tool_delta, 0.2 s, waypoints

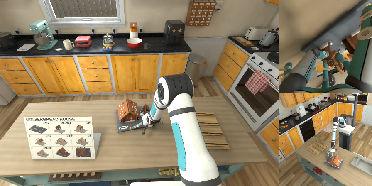R 59 886 625, -12 85 52, -16 -53 83, 43, tips 0 3 139, 112 -36 129, 25 34 147, -25 35 147, -112 -37 129. Base. Camera 1795, 0 68 73, 100 0 0

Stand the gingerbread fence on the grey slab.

R500500498500500499501t500500500i500500500m499499499r500500499l500500500 B500500500
